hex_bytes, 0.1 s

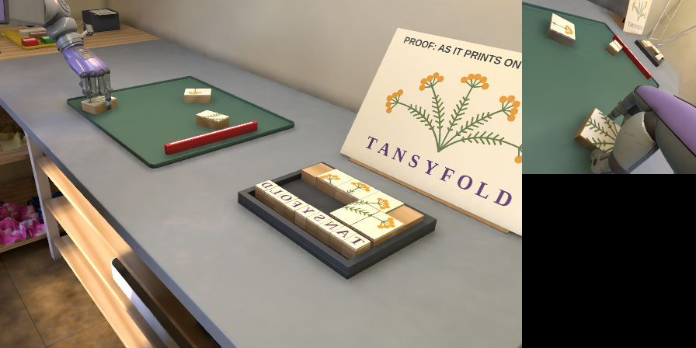R -398 415 1192, 0 100 0, 83 0 -56, 28, tips 15 15 122, 15 79 123, 6 36 86, -8 31 78, -18 33 70. Base. Camera 443, 1 46 89, 100 -2 0

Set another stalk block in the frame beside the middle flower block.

800800800800800800E358007C6801800800800800800800800800800800800800800800800
